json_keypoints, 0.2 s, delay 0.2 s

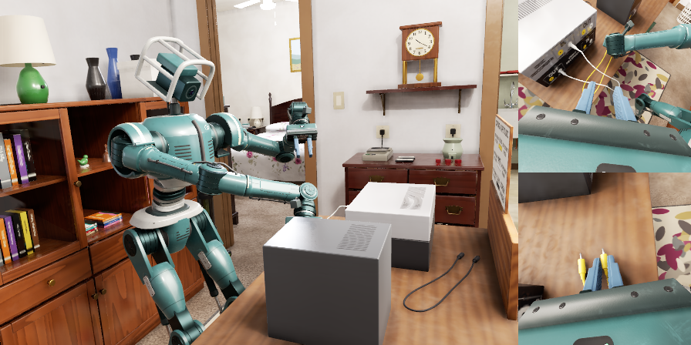R 584 -33 16, 32 -62 -72, -89 -46 0, 12. L 409 257 265, 44 -53 -72, -77 -64 0, 33. Base. Camera 1204 -934 494, -64 75 -20, 77 64 -6
{"right": {"points": [544.8, 40.6, 101.8, 597.6, -26.0, 15.6, 569.5, -40.7, 15.6]}, "left": {"points": [355.4, 321.1, 351.5, 388.3, 240.0, 265.2, 429.0, 274.0, 265.1]}, "base": [0.0, 0.0, 0.000]}

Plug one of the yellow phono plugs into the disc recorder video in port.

{"right": {"points": [546.6, 40.7, 107.2, 594.8, -27.7, 20.7, 577.2, -37.1, 20.6]}, "left": {"points": [360.4, 315.8, 346.4, 393.2, 234.7, 260.1, 433.9, 268.7, 259.8]}, "base": [0.2, 0.0, 0.000]}
